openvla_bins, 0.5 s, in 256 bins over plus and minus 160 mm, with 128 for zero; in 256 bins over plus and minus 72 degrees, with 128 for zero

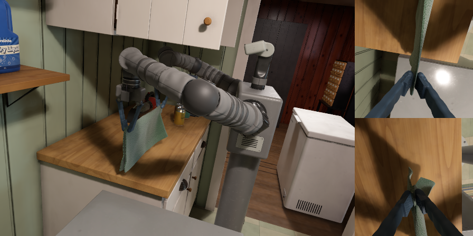R -87 -66 1306, -14 94 31, 95 21 -21, 4. L -188 38 951, -13 94 32, 95 21 -21, 4. Camera 579, 14 -94 -32

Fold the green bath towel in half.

128 128 128 128 128 128 0 128 128 128 128 128 128 0
